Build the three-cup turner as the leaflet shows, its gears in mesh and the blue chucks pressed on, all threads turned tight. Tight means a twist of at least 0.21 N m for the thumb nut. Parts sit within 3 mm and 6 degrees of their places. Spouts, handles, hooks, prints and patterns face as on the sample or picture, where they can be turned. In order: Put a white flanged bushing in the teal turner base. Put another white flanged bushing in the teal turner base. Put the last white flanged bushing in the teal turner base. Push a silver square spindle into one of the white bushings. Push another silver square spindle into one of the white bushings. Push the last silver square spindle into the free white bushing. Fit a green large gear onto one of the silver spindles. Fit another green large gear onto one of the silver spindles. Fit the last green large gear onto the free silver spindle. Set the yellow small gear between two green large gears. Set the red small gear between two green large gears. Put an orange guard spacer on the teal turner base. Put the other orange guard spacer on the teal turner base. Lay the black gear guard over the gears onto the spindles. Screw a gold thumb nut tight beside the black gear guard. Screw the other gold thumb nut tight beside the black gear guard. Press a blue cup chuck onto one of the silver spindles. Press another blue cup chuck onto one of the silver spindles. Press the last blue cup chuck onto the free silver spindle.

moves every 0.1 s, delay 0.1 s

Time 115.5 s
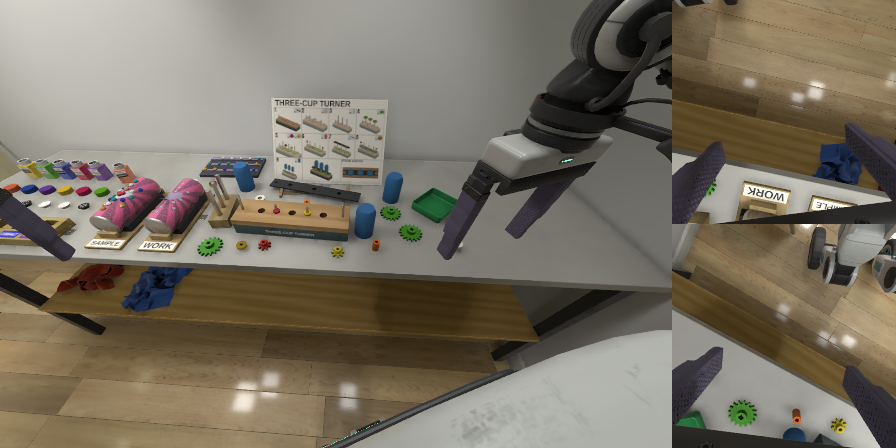C545 R559571310500600500405500469128e626512276 L369578303500600500405500468128e371532231 E482545

hold
R500497500 L500497500
R500490500e500491500 L500490500e500491500
R500482500e500482500 L500482500e500482500
R500479500e500478500 L500478500e500478500
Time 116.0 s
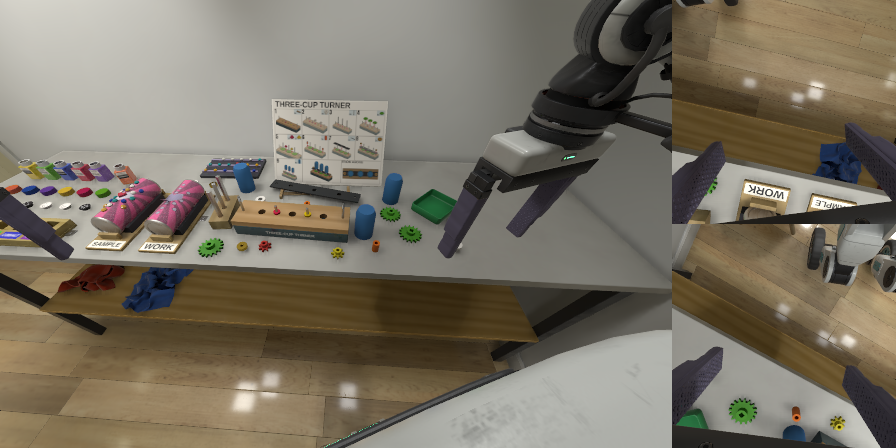C545 R559570310500600500405500469128e626513276 L369577303500600500405500468128e372533231 E482545

R500480500e500479500 L500479500e500479500
R500484500e501482500 L500484500e500482500
R500492500 L500492500e500490500
Re500498500 Le500497500
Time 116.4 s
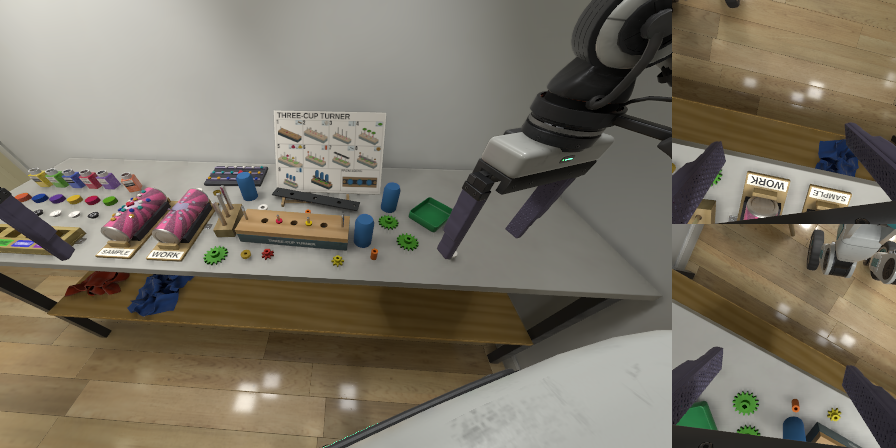C545 R559571310500600500405500469128e626512276 L369578303500600500405500469128e371533231 E482545

hold
hold
hold
L500500500
B505500506
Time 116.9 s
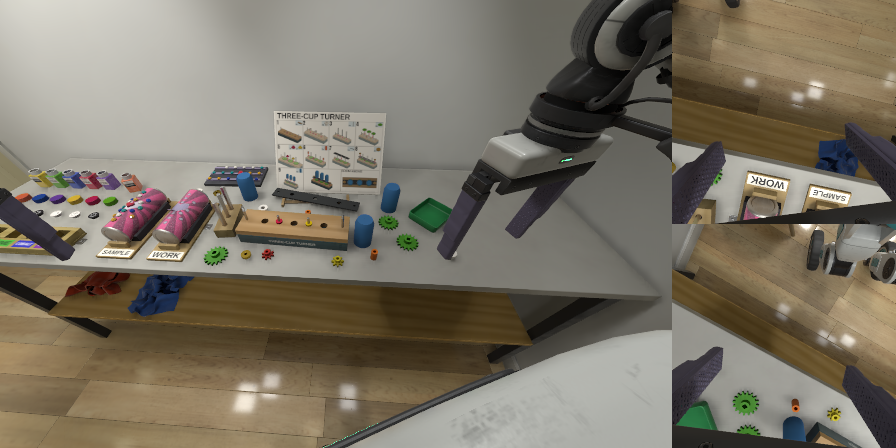C545 R559571310500600500405500469128e626512276 L369578303500600500405500468128e371532231 E482545

B514500517
B526501531
L498502501 B537502545
R498500502 B546502556
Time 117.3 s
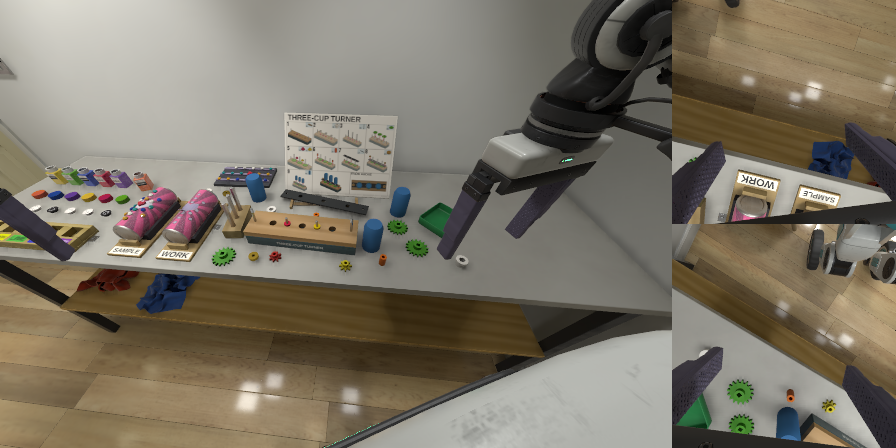C545 R559571310500600500405500469128e625512277 L369578303500600500405500468128e371532232 E482545

B552503563
L499500500 B557503568
B559504571
B558504571
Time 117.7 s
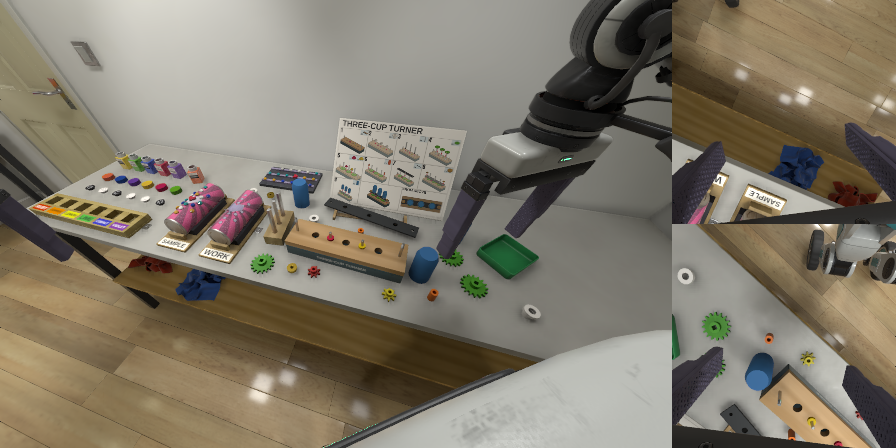C545 R559571310500600500405500469128e625511276 L369578303500600500405500468128e371532231 E482545

B554504567
B549503560
B542502551
B532501540
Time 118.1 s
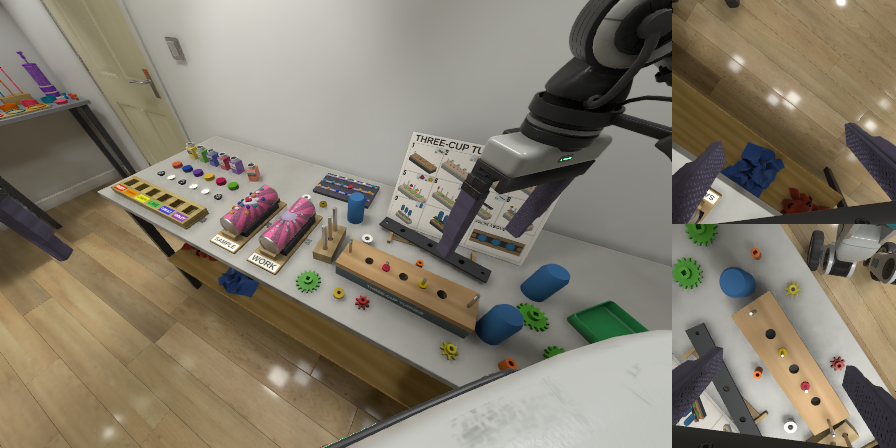C545 R559571310500600500405500469128e625511276 L369578303500600500405500468128e371532231 E482545

B521501527
L502499499 B510500513
R502499498 L502499500 B502500500
B499500489
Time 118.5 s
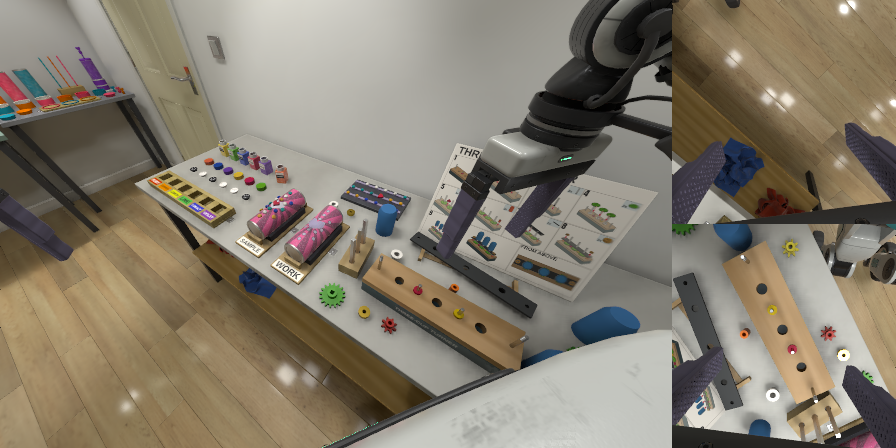C545 R559571310500600500405500469128e626511276 L369578303500600500405500468128e372532231 E482545

B499500481
B500500473
L501500501 B501500465
B501500457
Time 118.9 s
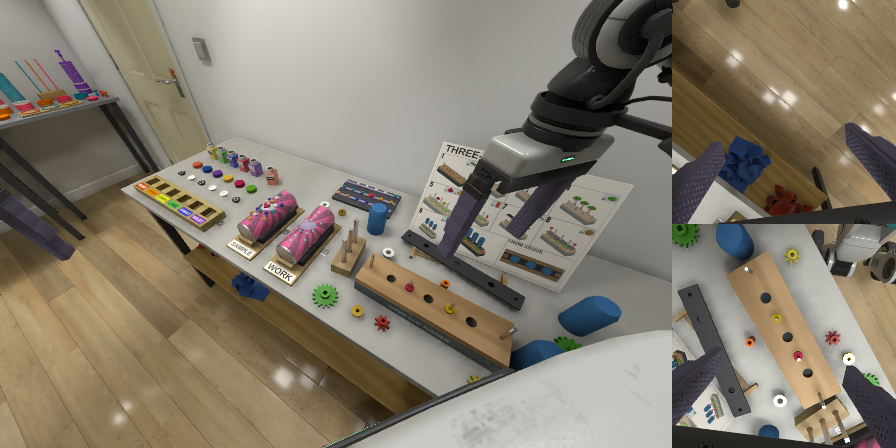C545 R559571310500600500405500469128e626512276 L369578303500600500405500468128e372532231 E482545

R501500499 B500500451
R501500499 B500500444
L500500500 B500500438
L500500501 B500500433
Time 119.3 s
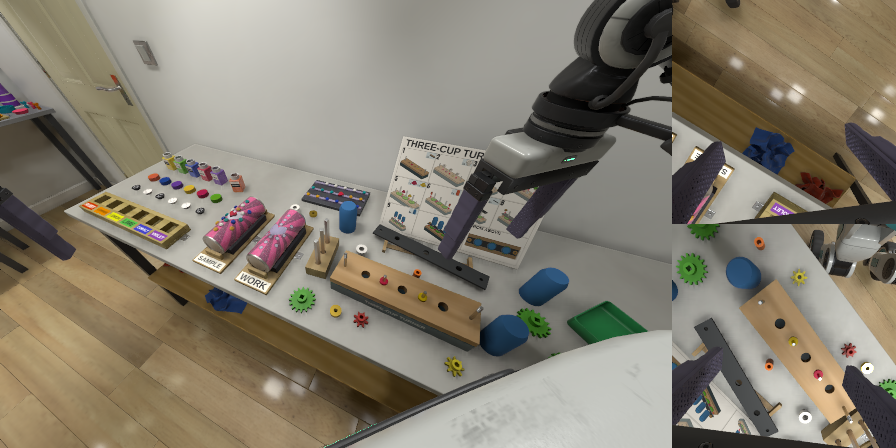C545 R559571310500600500405500469128e626512276 L369578303500600500405500468128e372532232 E482545

L501500501 B500500429
B500500425
B500500422
B500500421
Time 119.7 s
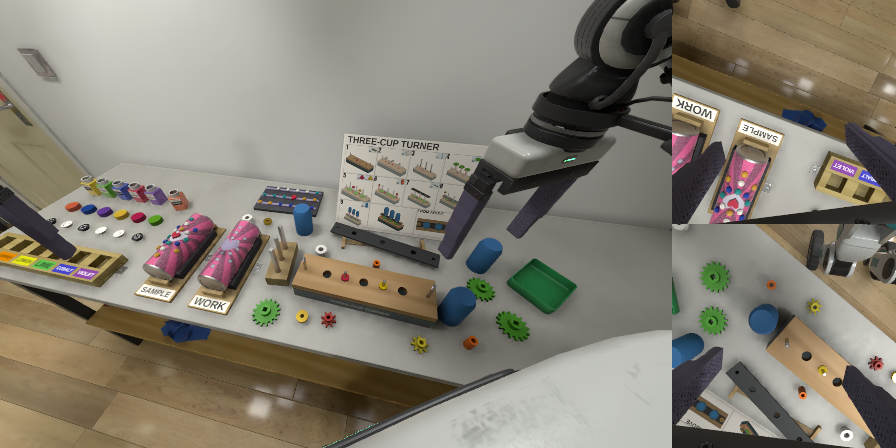C545 R559571310500600500405500469128e626512276 L370578304500600500405500468128e372532232 E482545

B500500420
B500500420
B500500422
B500500424
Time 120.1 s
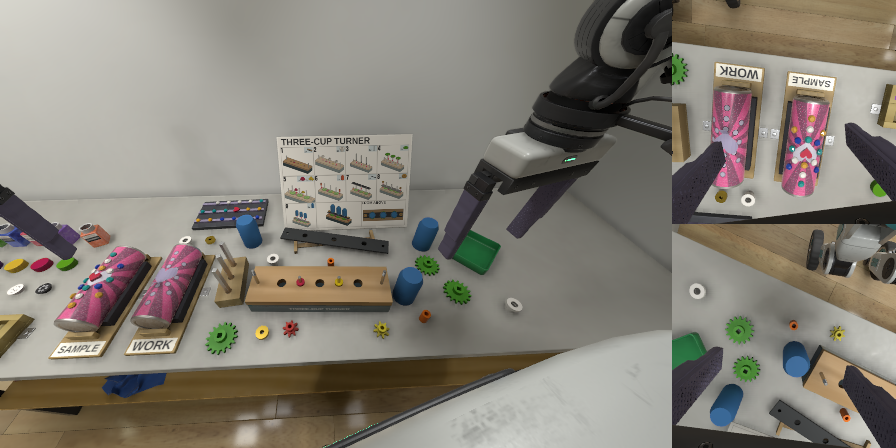C545 R559571310500600500405500469128e626512276 L370578304500600500405500468128e372532232 E482545

B500500427
B500500431
B500500436
B500500441
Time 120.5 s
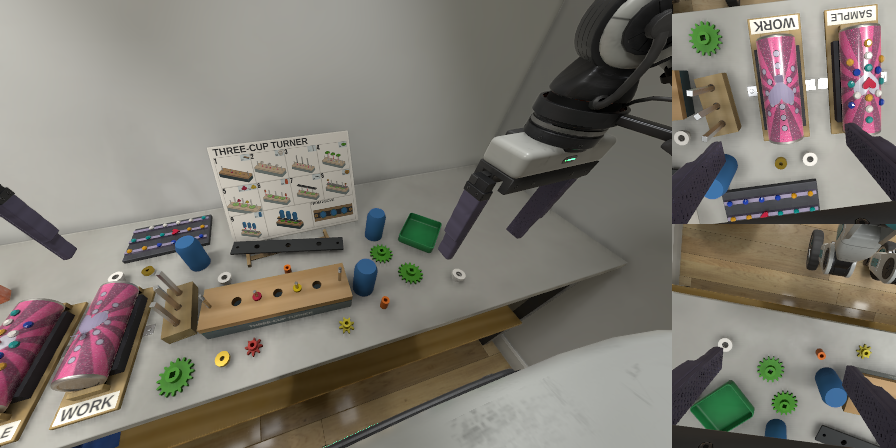C545 R559571310500600500405500469128e626513276 L370578304500600500405500468128e372532232 E482545

L499500500 B500500448
B500500455
B500500462
L500500499 B500500469
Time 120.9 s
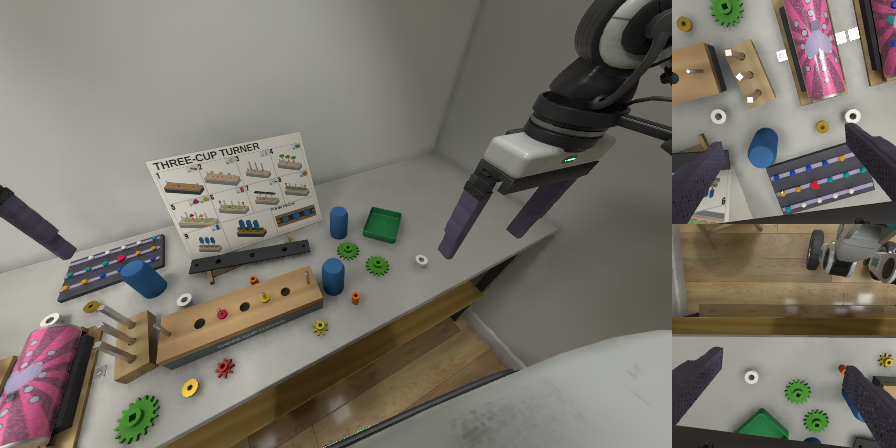C545 R559571310500600500405500469128e626512276 L369578304500600500405500468128e372532232 E482545

B500500478
R499500500 L499500499 B500500487
B500500495
hold
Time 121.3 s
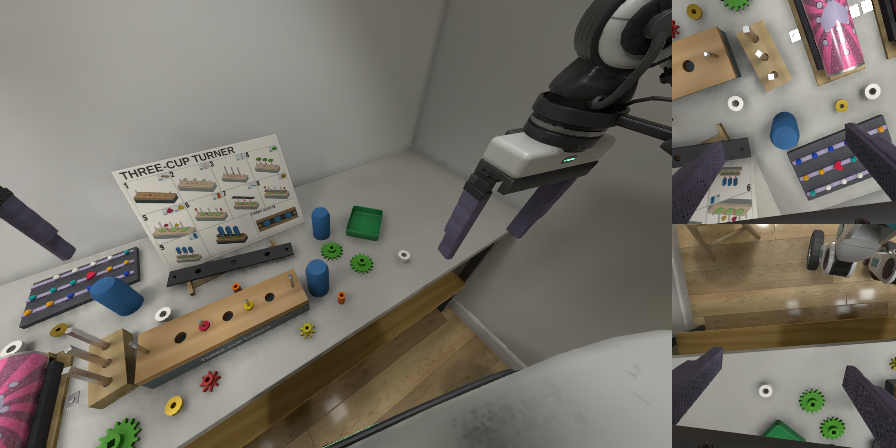C545 R559571310500600500405500469128e626512276 L369578303500600500405500469128e371532231 E482545

hold
hold
hold
E509498
E533491
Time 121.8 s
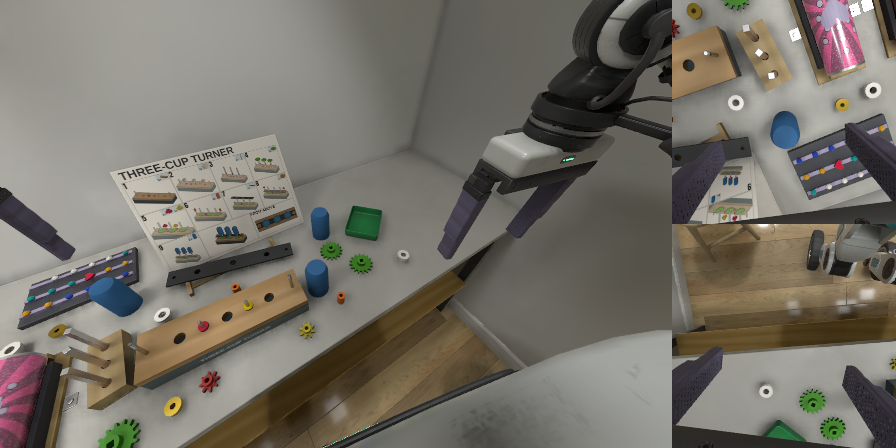C545 R559571310500600500405500469128e626512276 L369578303500600500405500468128e371532231 E482545

E564483
E587477
E592476
E575481
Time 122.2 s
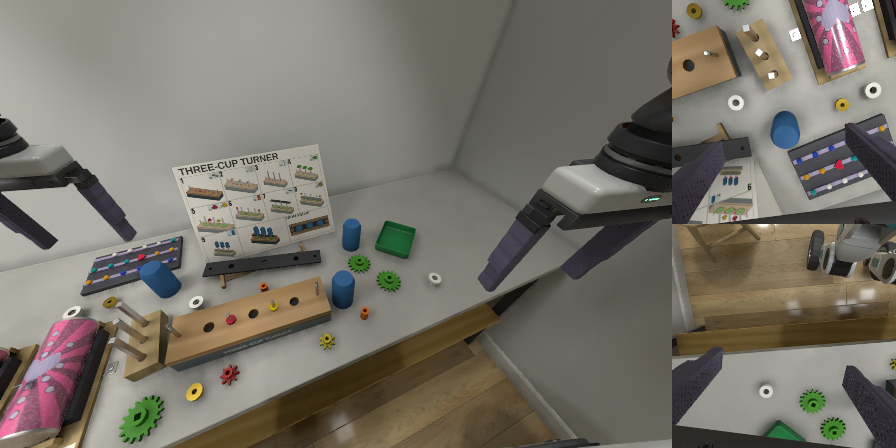C542 R575572295500600500400500490128e633513247 L388579330500600500400500490128e375533259 E495542

hold
hold
hold
hold
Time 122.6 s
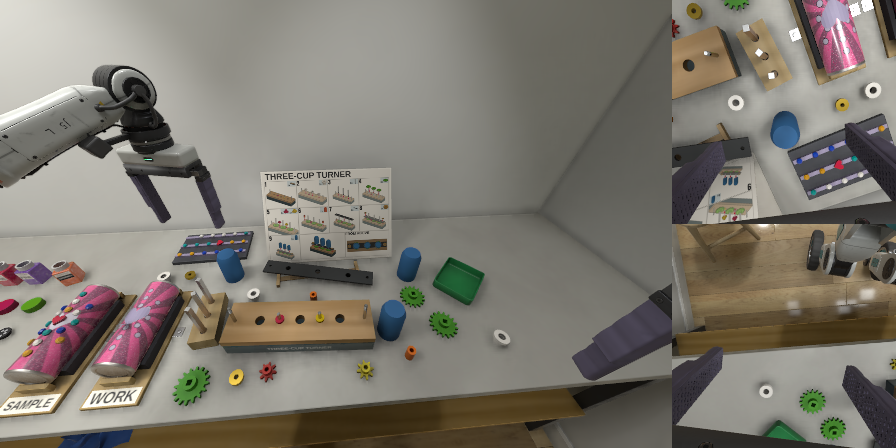C538 R589573273500600500401500516128e633514212 L417580354500600500401500516128e386534289 E509538

hold
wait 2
B500500503
B500500512
B500500522
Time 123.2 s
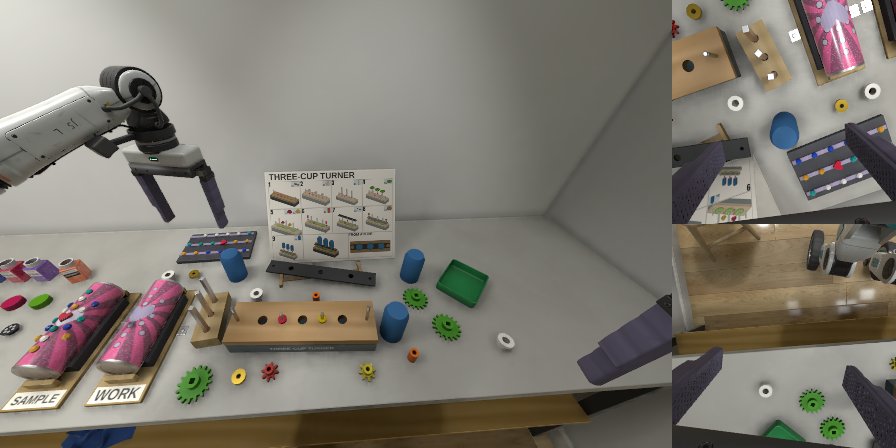C538 R590573272500600500401500516128e632514211 L418580355500600500401500516128e387534291 E510538

B500500523
hold
hold
hold
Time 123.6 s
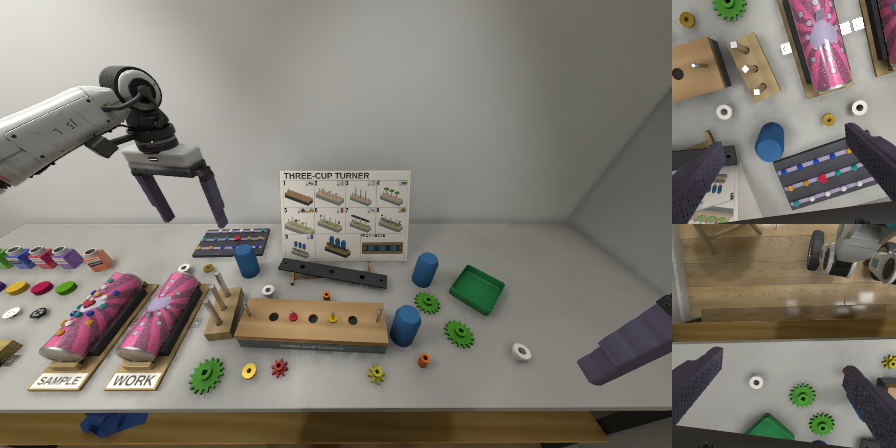C538 R590573272500600500401500516128e633514211 L418581355500600500401500516128e387534290 E510538

hold
hold
hold
R501500500
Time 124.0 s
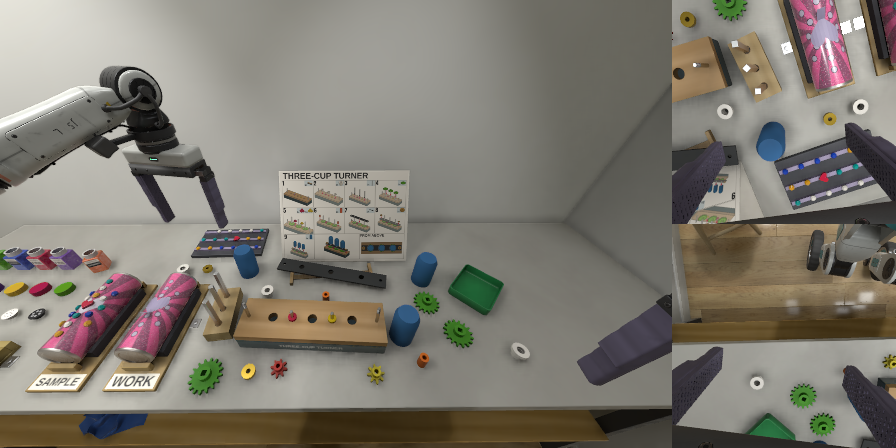C538 R590573272500600500401500516128e633514211 L418580355500600500401500516128e387535290 E510538

R503501500500501500500
R505501499500502500500e501503496
R507501498501503500500e501505493
R508502498501504501500e502508491
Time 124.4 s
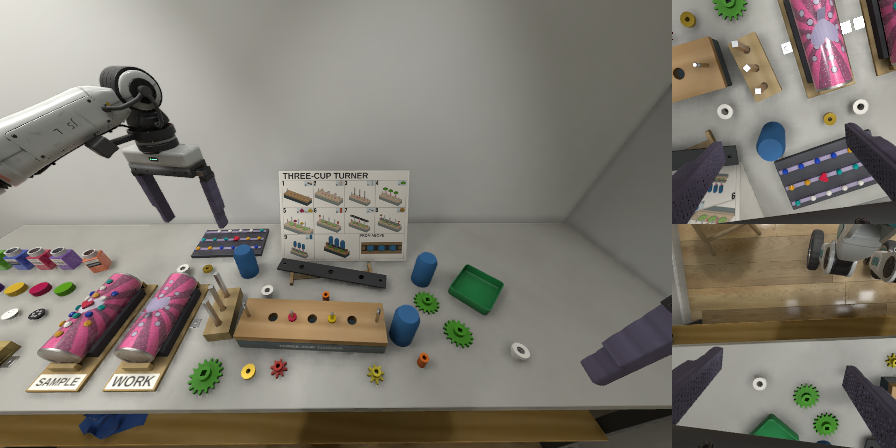C538 R591574272500600500402500519128e633515210 L418580355500600500401500516128e387535290 E510538

R509504498501504501500e502509491
R511505498501504501500e502511491
R511506498500505501500e503514492
R510507498500505502500e503516493
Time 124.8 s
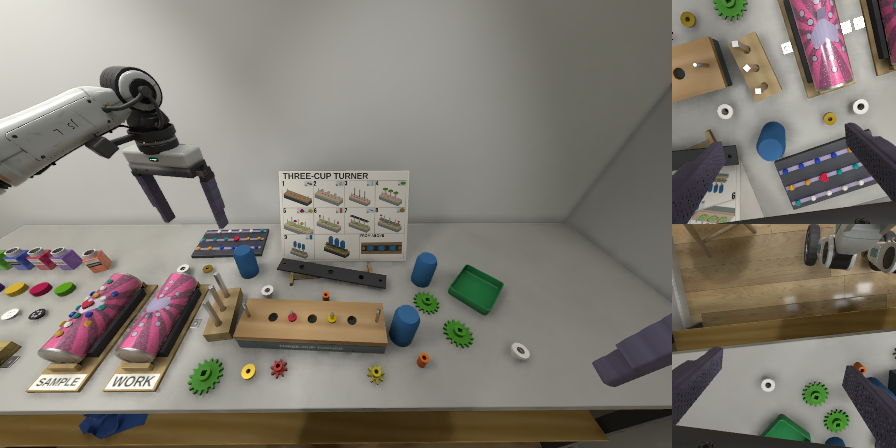C538 R596576271498600502403497525128e634520206 L418581355500600500401500516128e387535290 E510538

R509508499500504502500e503516493
R507509500501503502500e502518497
R505510500500502502500e503520498
R503511501500501502500e503521501
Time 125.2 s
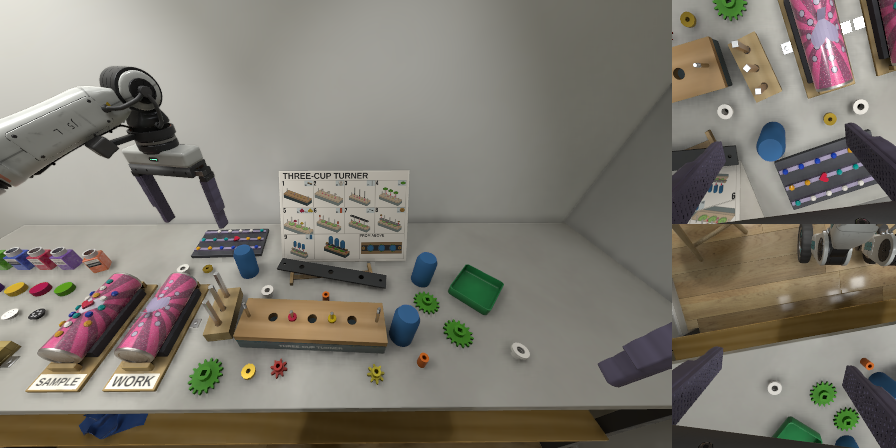C538 R599579271494600503405494530128e635528204 L418580355500600500401500516128e387535290 E510538

R501512503500500502500e503520506
R498511505e502519508
R496511506499499501500e502519511
R495510507499497500500
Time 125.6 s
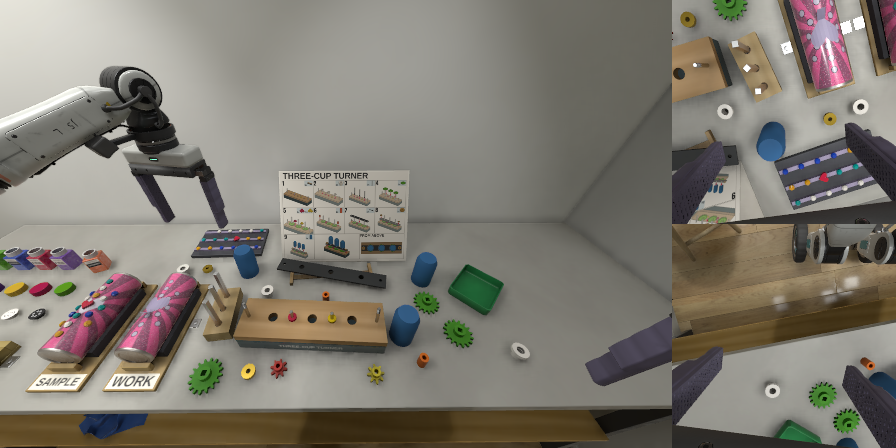C538 R599584273492600503405491531128e636537206 L418580355500600500401500516128e387535290 E510538

R495509508500496499500e501518518
R495507509500496499500e501501513
R495504509500496498500e501498514
R495504509500496498500e500502515
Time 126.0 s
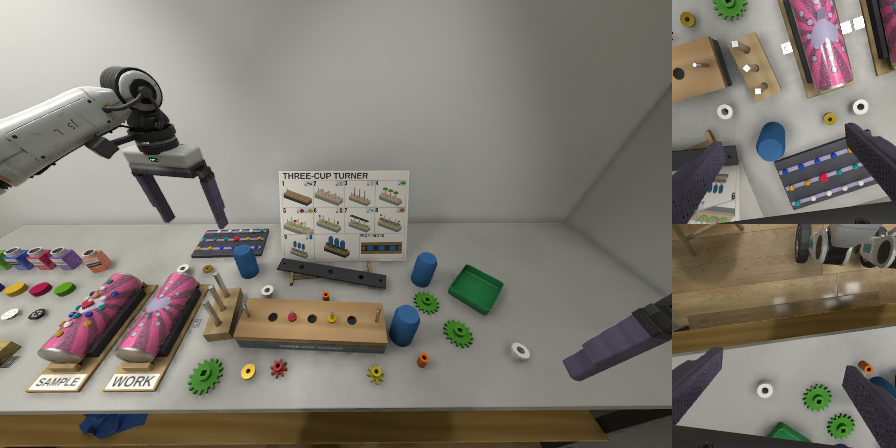C538 R597588276493600501403493525128e637544213 L418581355500600500401500516128e387535290 E510538

R496504508500496497500e499503516
R496502507499496497500e500502515
R497501506500497497500e499500513
R498501505500497497500e499500510
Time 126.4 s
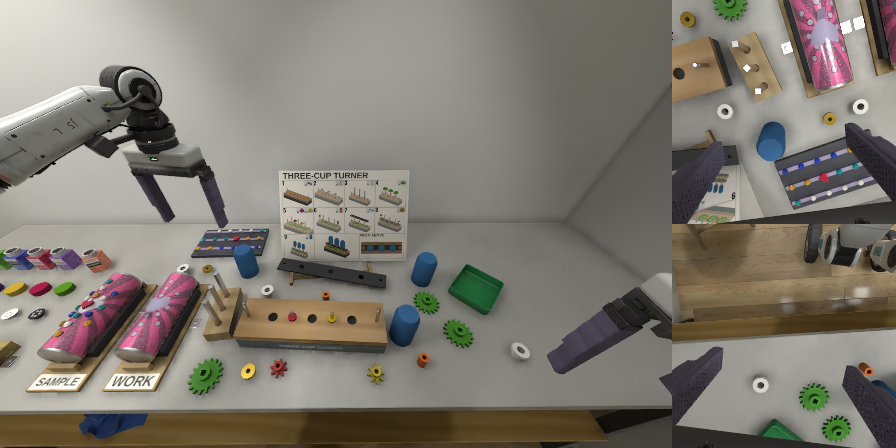C538 R595589280497600500402497519128e637545220 L418580355500600500401500516128e387534290 E510538

R499500504e499499508
R499500502500499499500e500499503
R499500501e500499501
hold
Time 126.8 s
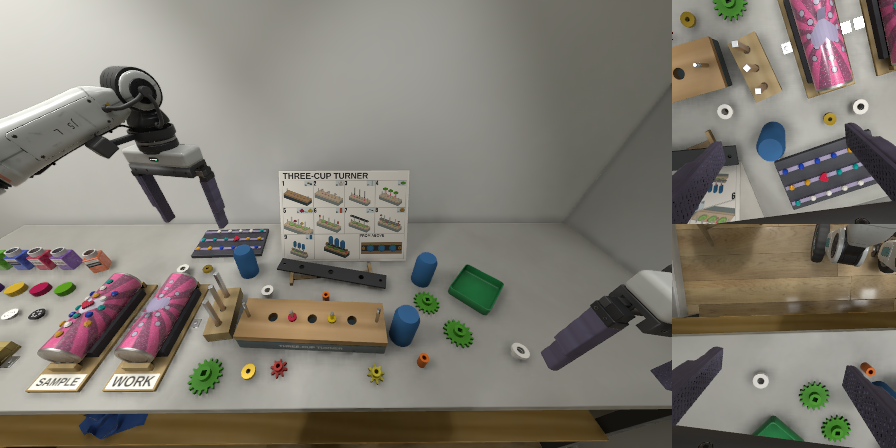C538 R594589281500600500401500517128e636545223 L418581355500600500401500516128e387535290 E510538

hold
R502506504500502500460 L501498493
R505513509500504500460 L501496483
R508523516500508500460 L501492470
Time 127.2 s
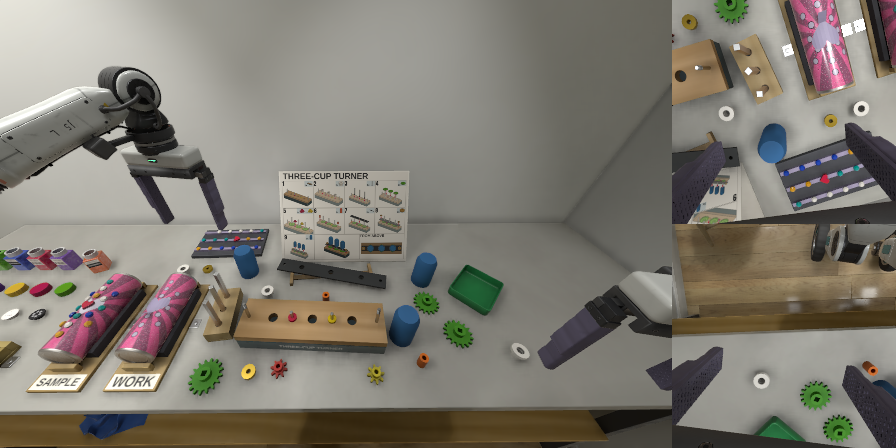C538 R595591283500600500402500519128e636545223 L418580352500600500401500516128e386535289 E510538

R511533522500512500460 L502489459
R512539526500513500460 L503487452
R513540527501514500461 L504487449
R514541528501515499500 L503487449
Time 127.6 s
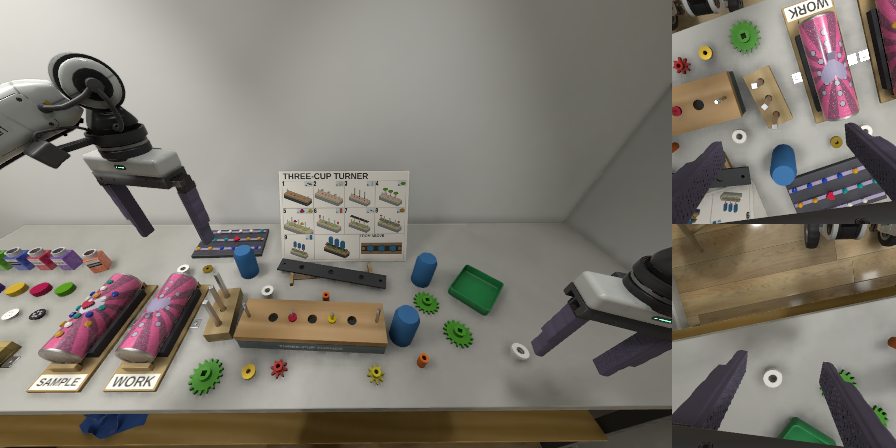C538 R599606293499600499407500536067e635550227 L420575334500600501401500516128e378535280 E510538

R514541528501515499500 L503486449
R513540527501514500500 L503486448
R512536524501512500500 L503487449
R508524517501509499500 L503489457e491495477
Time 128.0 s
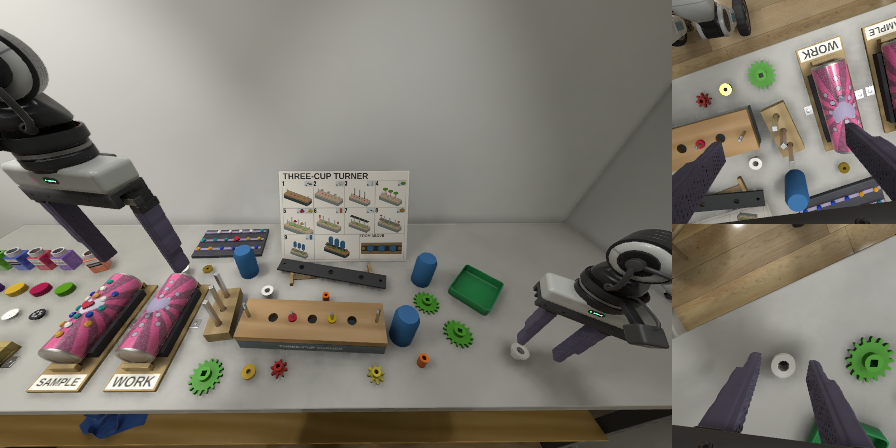C538 R605624304499600499417500555049e632557234 L421570311500600501401499516128e371535268 E510538

R505513510501505499500e498503506 L502491466e493492481
R503508506501503500500 L502492470e495493483
R502504504 L501493475e497494487
L501495481e498496490
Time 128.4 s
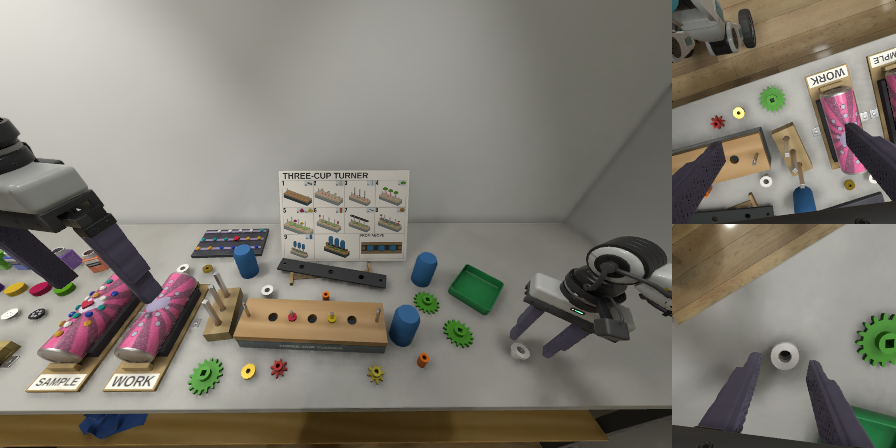C538 R608630309500600500421500561049e631559237 L422565297500600501401500516128e367532259 E510538

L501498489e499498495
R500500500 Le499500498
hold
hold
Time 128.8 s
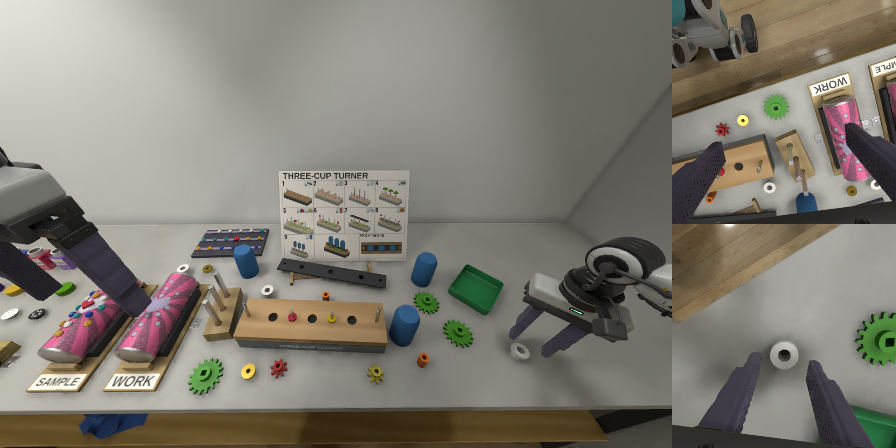C538 R608630309500600500421500561049e631559237 L422564292500600500401500516128e366531256 E510538

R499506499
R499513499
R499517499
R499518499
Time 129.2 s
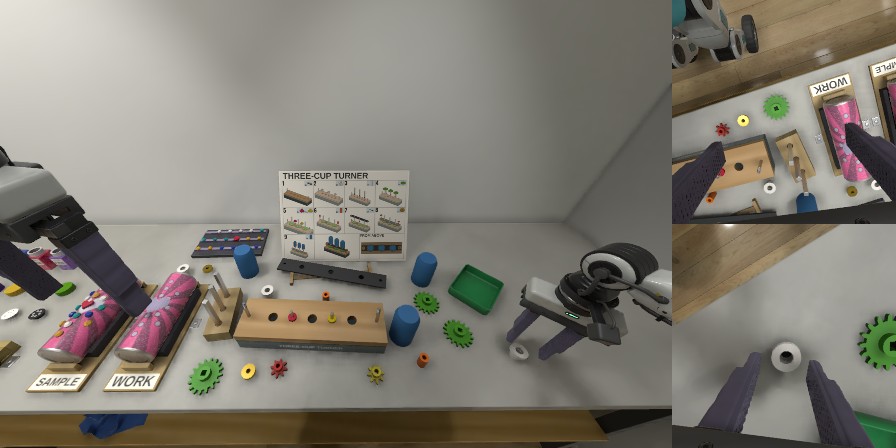C538 R607634309500600500421500561049e631560237 L422564293500600500401500516128e366531256 E510538

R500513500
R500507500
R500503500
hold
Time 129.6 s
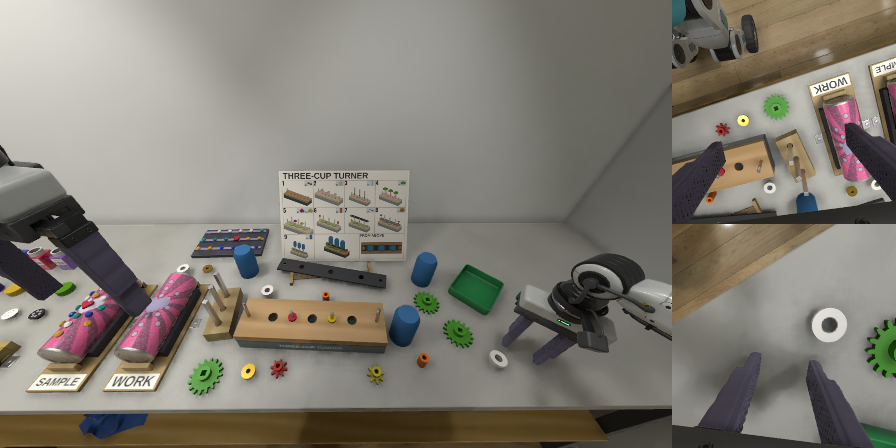C538 R607639308500600500421500561049e630562237 L422564293500600500401500516128e366531256 E510538

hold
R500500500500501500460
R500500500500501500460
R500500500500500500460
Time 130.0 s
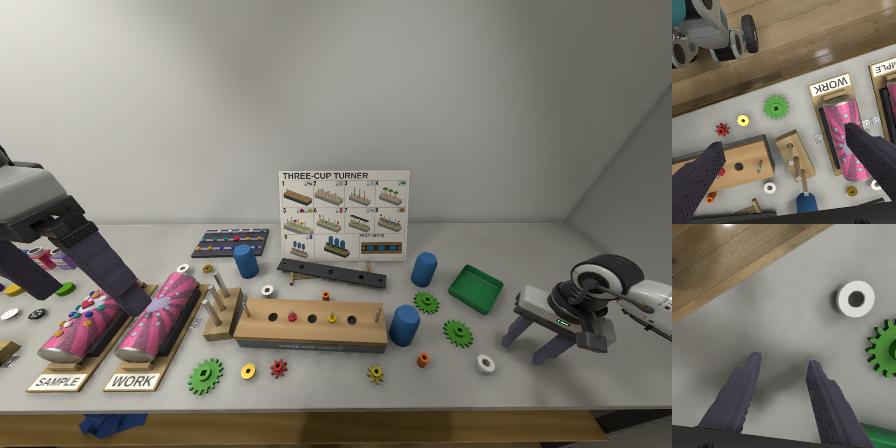C538 R607639308500600500421500562049e630562237 L422564293500600500401500516128e366531256 E510538

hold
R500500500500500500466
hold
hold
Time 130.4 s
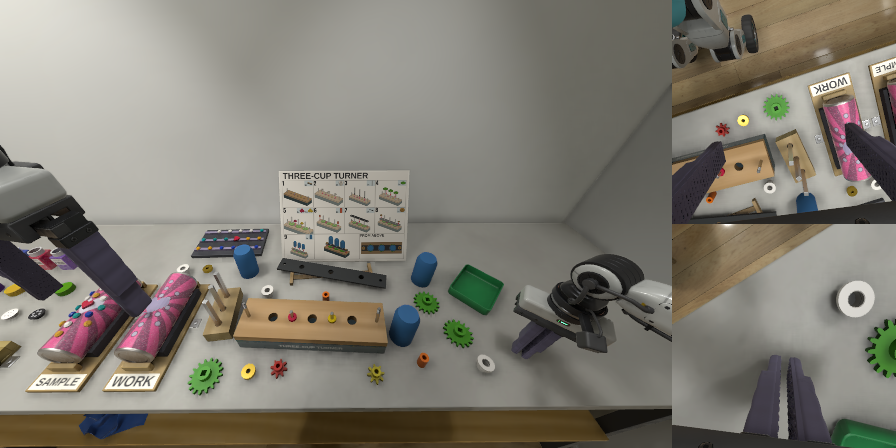C538 R607639308500600500421500562008e630562237 L422564293500600500401500516128e366531256 E510538

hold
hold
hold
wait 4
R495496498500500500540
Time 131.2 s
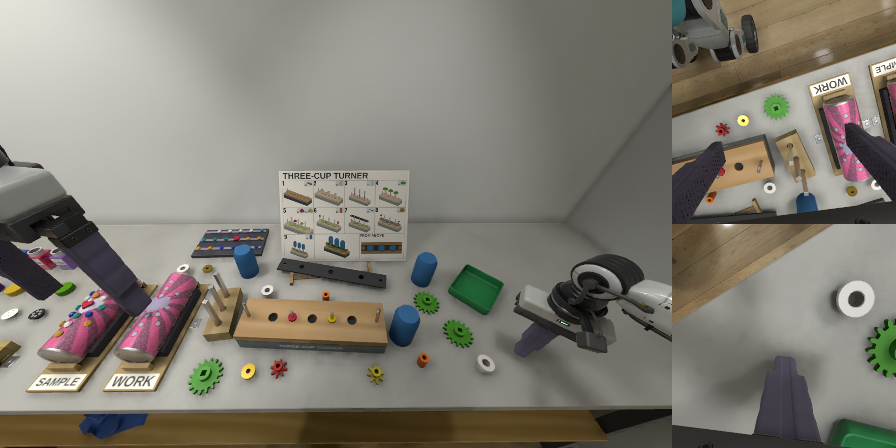C538 R607639308500600500421500562000e630562237 L422564293500600500401500516128e366531256 E510538

R488491496500500500540
R478484494500500500540
R469480492500500500540
R463484490500500500540
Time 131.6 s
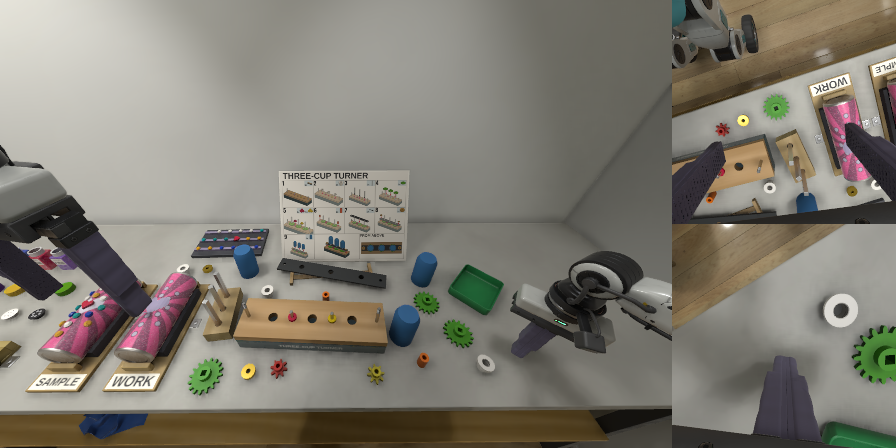C538 R602635307500600500421500562008e630562237 L422564293500600500401500516128e366531256 E510538

R462491489
R469496491
R478499494
R489500497
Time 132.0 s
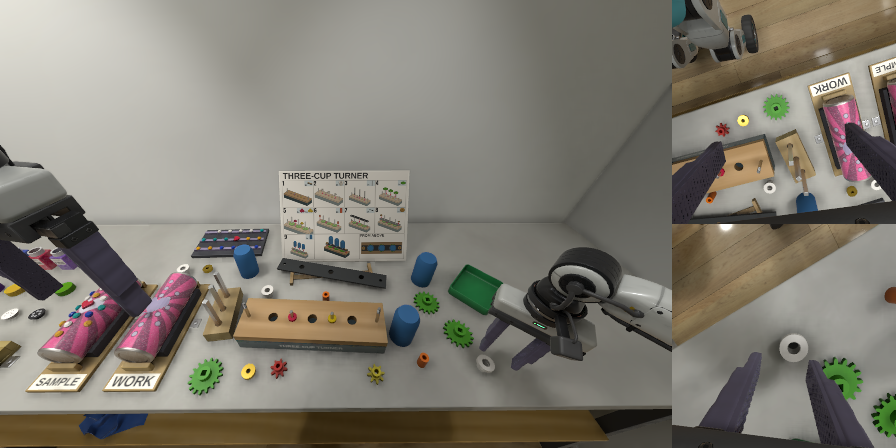C538 R586630302500600501421500562048e629563240 L422564293500600500401500516128e366531256 E510538

R497501499
hold
R500500500
R500501500
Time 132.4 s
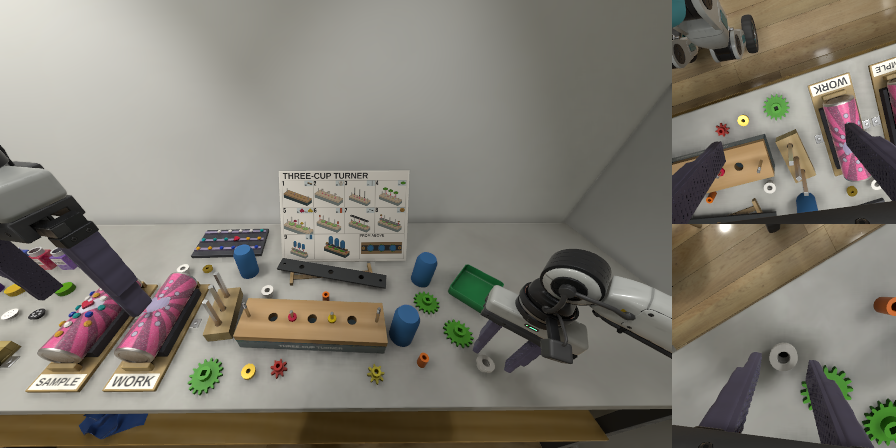C538 R583630302500600500421500562048e628563241 L422564293500600500401500516128e366531256 E510538

R500506500
R500513500
R500517500
R500517500
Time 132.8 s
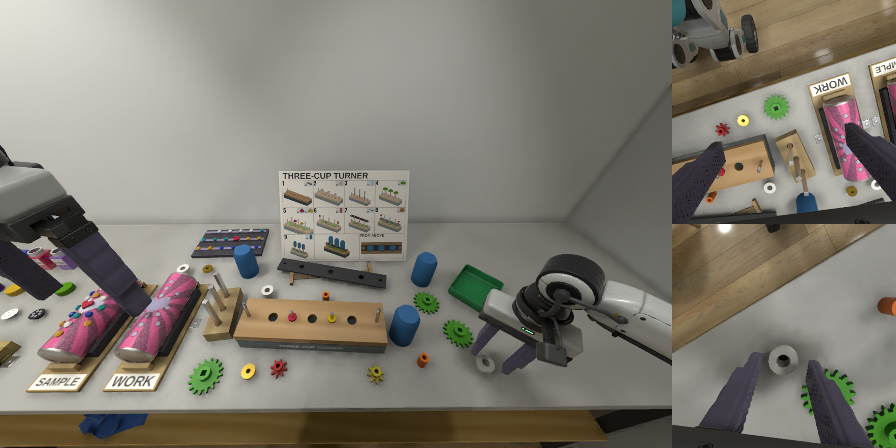C538 R583634302500600500421500562048e628564241 L422564293500600500401500516128e366531256 E510538

R500513500
R500507500
R500503500
hold
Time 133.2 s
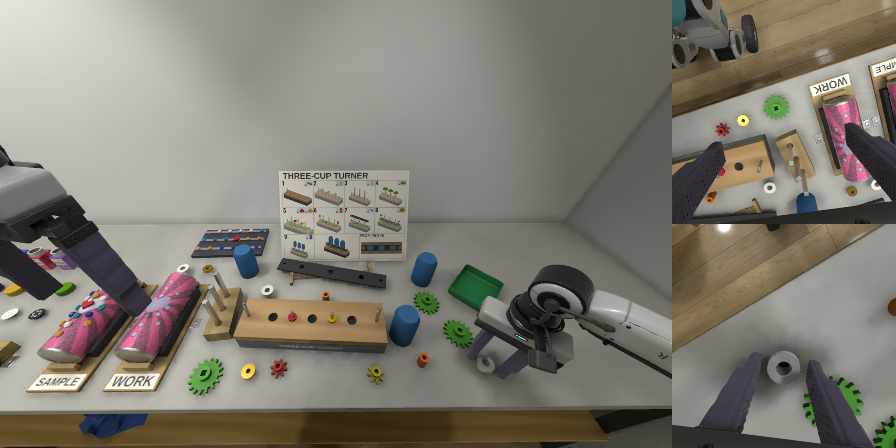C538 R584639302500600500421500562048e627566241 L422564293500600500401500516128e366531256 E510538

hold
R500500500500500500460
R500500500500500500460
R500500500500500500460
hold
R500500500500500500460
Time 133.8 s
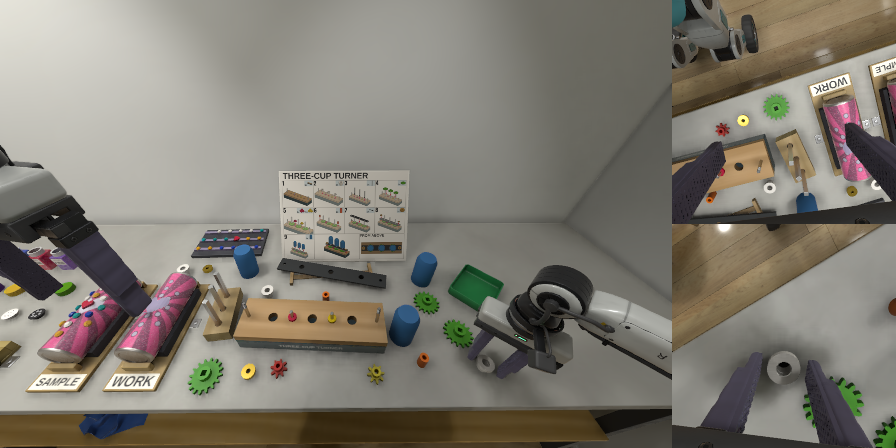C538 R584639302500600500421500562036e627566241 L422564293500600500401500516128e366531256 E510538

R500500500500500500490
R500500500500500500490
R500500500500500500490
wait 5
R495490499
R488480497
R476472494500501500500
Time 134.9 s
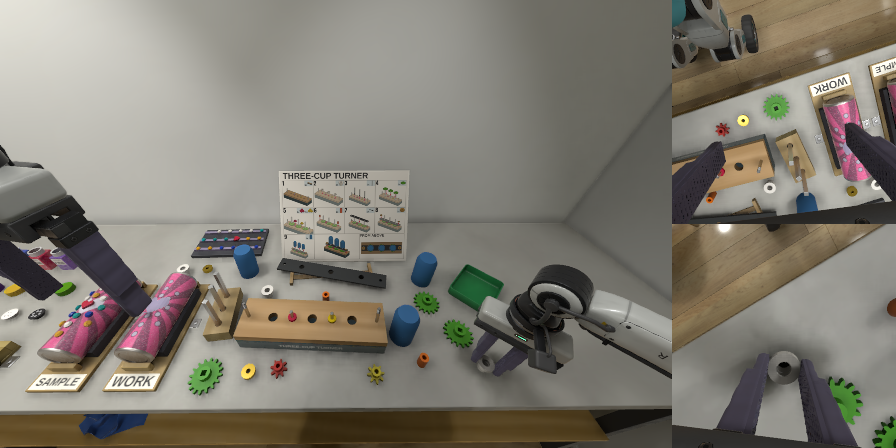C538 R583637302500600500421500562033e627566241 L422564293500600500401500516128e366531256 E510538

R464469492500502500500
R459469492499503500500
R458471494499503500500
R456476497499502500500e480497535
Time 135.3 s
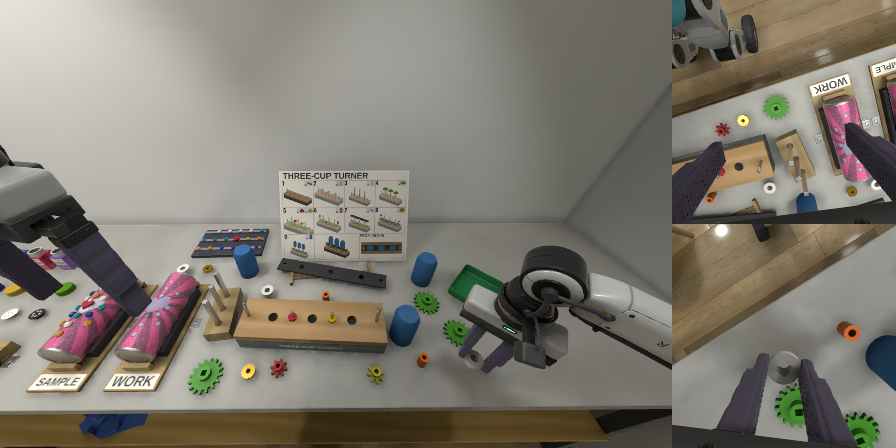C538 R569624299500600501423500564033e624565248 L422564293500600500401500516128e366531256 E510538

R454482502500502500500e478487539
R452490506500503500500e473487540
R450495510500503501500e467489539
R450499515500503501500e465490536
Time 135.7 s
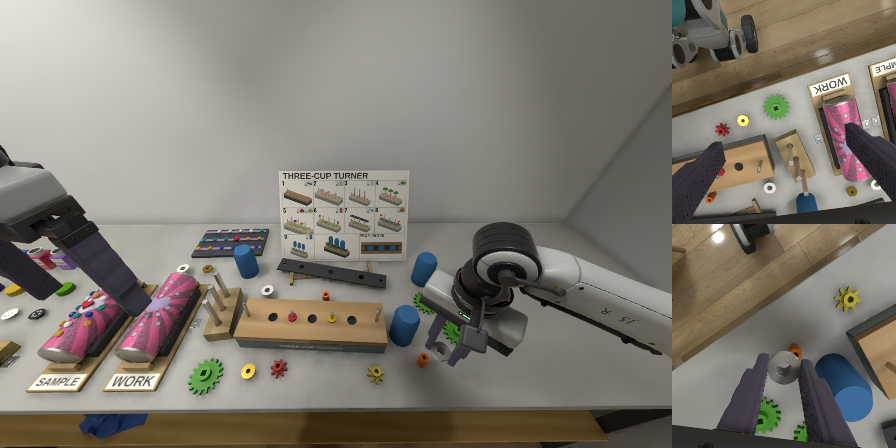C538 R548616299501600500426501567033e614562265 L422564293500600500401500516128e366531256 E510538

R452502520500503501500
R455505525500503501500
R458507529501503501500
R461508531501503501500
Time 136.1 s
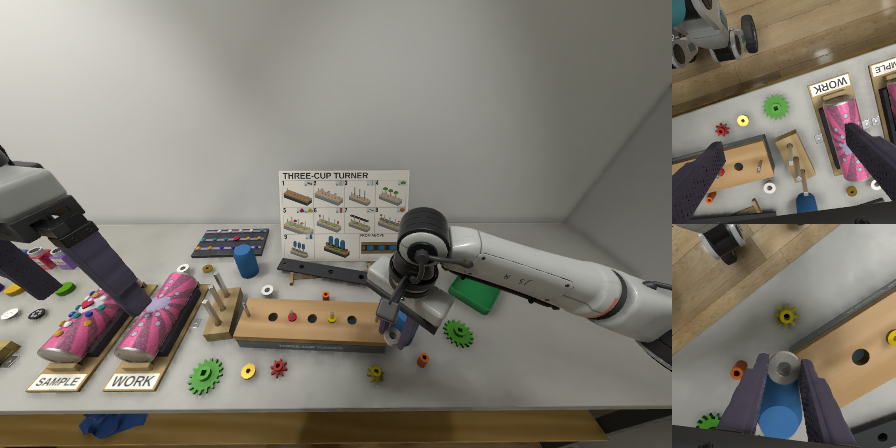C538 R527617307501600499429501571033e595560280 L422564293500600500401500516128e366531256 E510538

R465508532
R475507525501501501500
R485505516
R494502508501501500500
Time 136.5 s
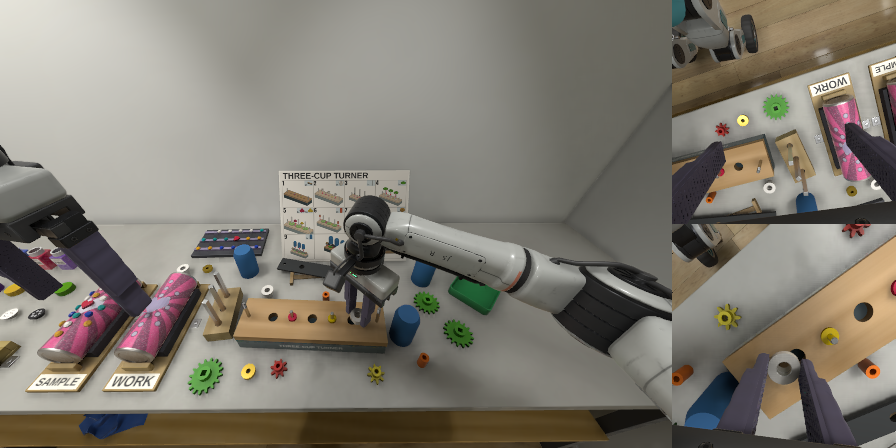C538 R512620320500600499432501573033e579559287 L422564293500600500401500516128e366531256 E510538

R499500503501501500500
hold
hold
R500504499
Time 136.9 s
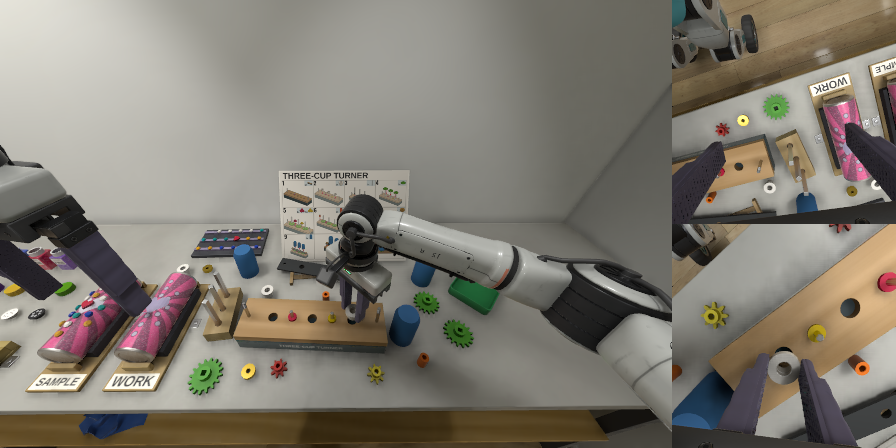C538 R510620322500600500432500574033e577559287 L422564293500600500401500516128e366531256 E510538

R499507499
R500508499
R500507499
R500506500501499500500
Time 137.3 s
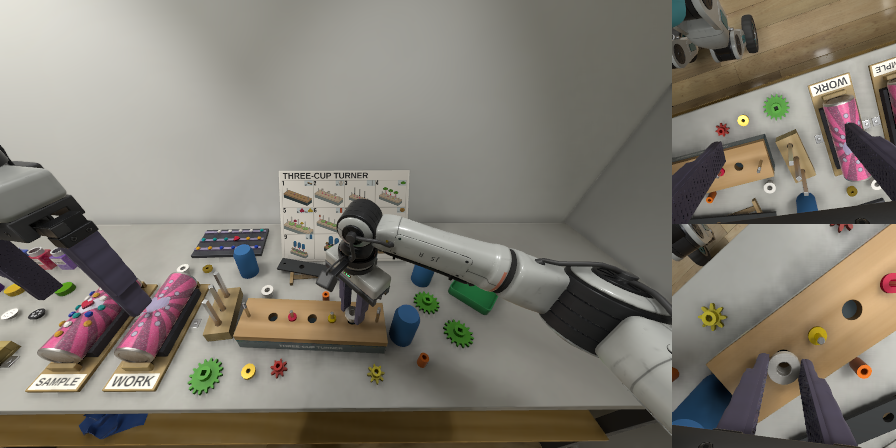C538 R510623321500600500432500574033e577560287 L422564293500600500401500516128e366531256 E510538

R500505500
R500504500
hold
R500502500
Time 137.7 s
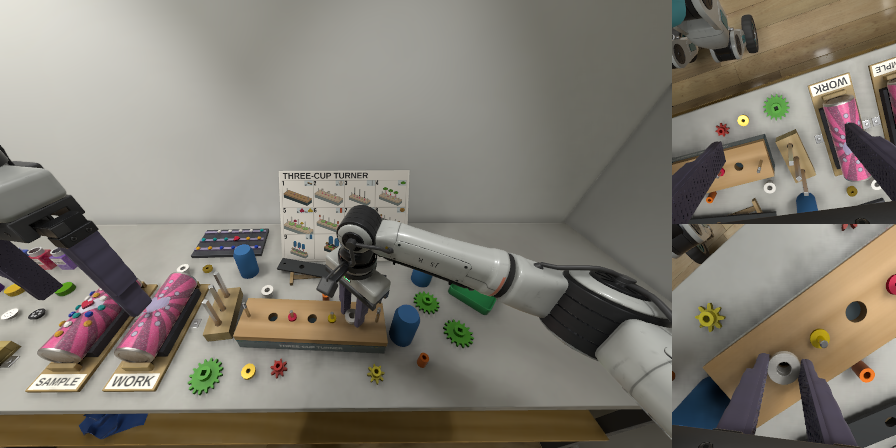C538 R510625321500600501432499573033e577561287 L422564293500600500401500516128e366531256 E510538

hold
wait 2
R500502500
R500503500
R500505500
